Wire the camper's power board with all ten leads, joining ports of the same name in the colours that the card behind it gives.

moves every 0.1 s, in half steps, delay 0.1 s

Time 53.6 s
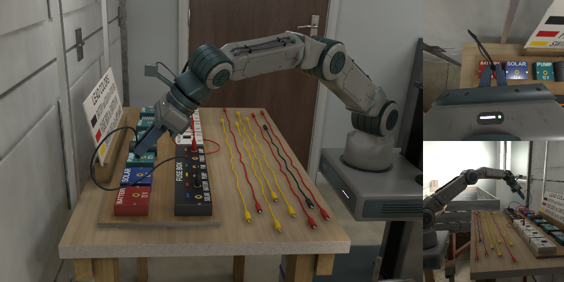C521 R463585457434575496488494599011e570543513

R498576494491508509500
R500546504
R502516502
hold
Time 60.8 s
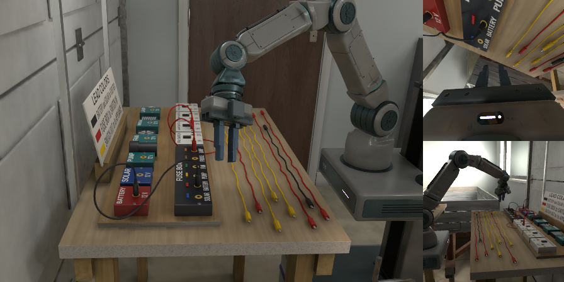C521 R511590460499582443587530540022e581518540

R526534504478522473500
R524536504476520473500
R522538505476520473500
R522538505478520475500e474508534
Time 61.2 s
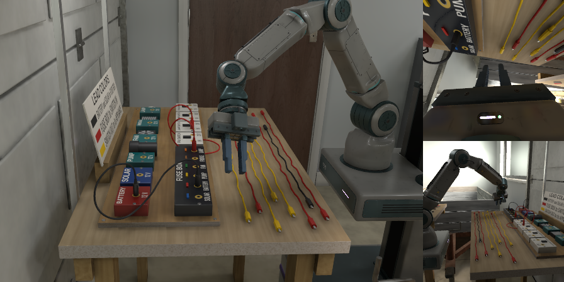C521 R516597460504571429596517523022e579518546

R524540504480518477500e474510532
R524540504483516481500
R516528503491510489500
hold
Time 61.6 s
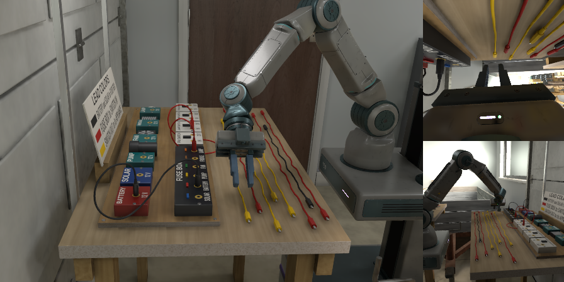C521 R521606461504559419600504508022e574520552

hold
hold
R502512470498500500500
R502524442498502498500
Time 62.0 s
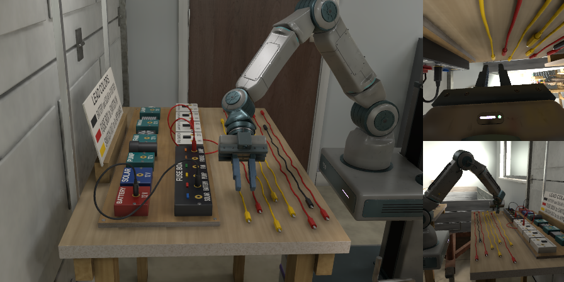C521 R522607461504558419600502506022e574520553

R502534438
R501532456500502500500
R500530474
R501528486
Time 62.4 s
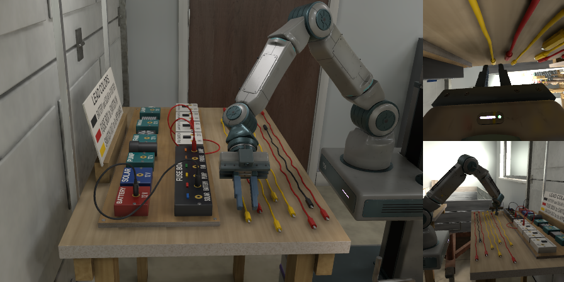C521 R522614450504557418600501505022e568525547

R500518496
R500508500
hold
hold
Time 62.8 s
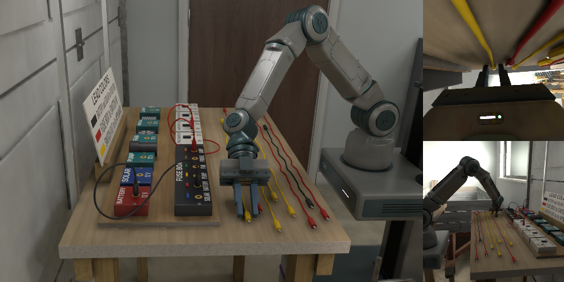C521 R522617449503557418600501505022e566528546

R500504500500500500478
hold
hold
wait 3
R492476505506496506500
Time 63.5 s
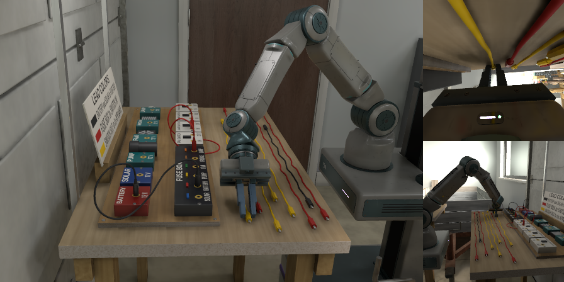C521 R522617448504557418600501505011e566528546

R487448509511490513500
R481428515515482519500
R473432522519478521500
R466434526522478523500
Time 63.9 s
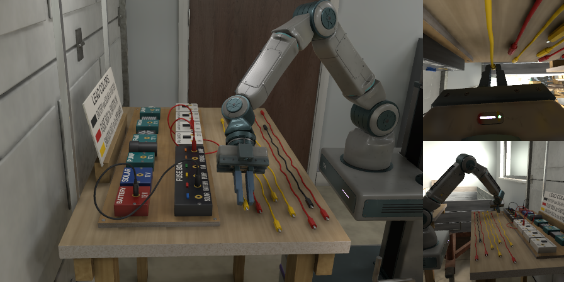C521 R520608450504562422599509512011e572523545

R466436528522478525500
R464438530522478525500
R462444531522476523500
R460448533520476523500
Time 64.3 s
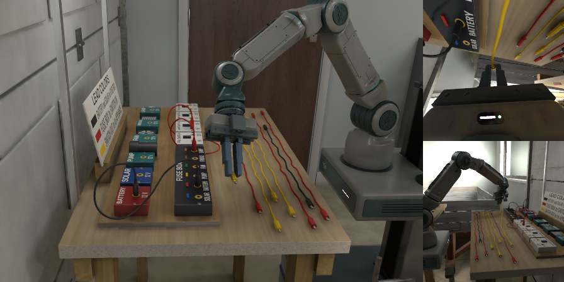C521 R513595456504575434593522530011e578520542

R456454537520478523500
R453460541522478525500
R453466541522476525500
R451474543522476525500
